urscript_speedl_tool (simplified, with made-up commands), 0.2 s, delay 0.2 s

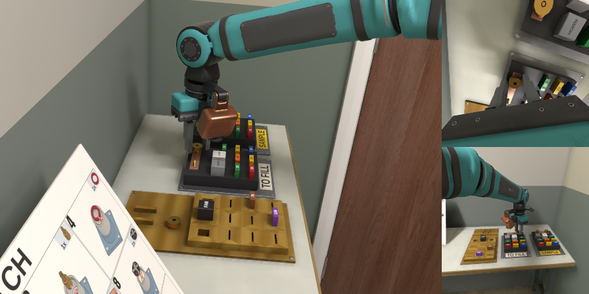R -17 469 901, 0 100 0, 88 0 47, 31. Camera 521, 3 46 89, 100 -7 0

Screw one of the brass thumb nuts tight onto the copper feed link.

speedl(in_tool([0.001, -0.005, -0.002, 0.00, 0.00, 0.02]), a=5)
rq_move(208)
